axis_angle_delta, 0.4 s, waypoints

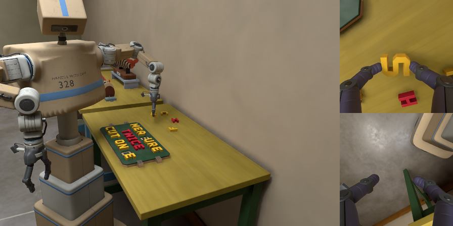R 320 -385 102, 0 0 -100, -33 94 0, 59, tips 0 -38 146, 0 37 146. L 171 552 48, 0 1 -100, -51 86 1, 44, tips 0 30 146, 0 -31 146. Base. Camera 1115 -857 701, -47 81 -36, 85 52 5

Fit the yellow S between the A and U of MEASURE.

right position: 0.0 0.0 0.0; gripper: 5.9; thumb: 0.0 0.0 0.0; index: 0.0 0.1 0.0
left position: 5.4 -11.9 0.0; rotation: -0.03 0.01 -1.00 28.0; gripper: 2.9; thumb: 0.0 -1.4 -0.4; index: 0.0 2.1 -0.5
base: 0.0 0.0 0.0
